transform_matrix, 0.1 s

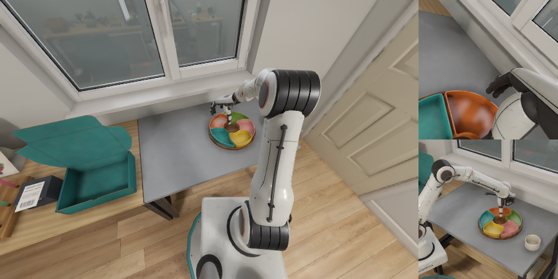R 701 69 62, -1 2 -100, 71 70 1, 120, tips 21 -4 177, 34 137 178, 9 137 178, -14 56 92, -31 56 84. Base. Camera 16 156 727, 60 -1 -80, -1 -100 0
matrix: -0.699 0.715 -0.013 0.701 0.715 0.699 0.021 0.069 0.024 0.005 -1.000 0.062; gripper: 0.120; thumb: 0.021 -0.004 0.177; index: 0.034 0.137 0.178; middle: 0.009 0.137 0.178; ring: -0.014 0.056 0.092; little: -0.031 0.056 0.084
base: 0.000 0.000 0.000

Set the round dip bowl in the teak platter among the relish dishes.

matrix: -0.699 0.715 -0.014 0.700 0.714 0.699 0.020 0.043 0.024 0.004 -1.000 0.087; middle: 0.009 0.138 0.178; ring: -0.014 0.057 0.094; little: -0.030 0.056 0.084
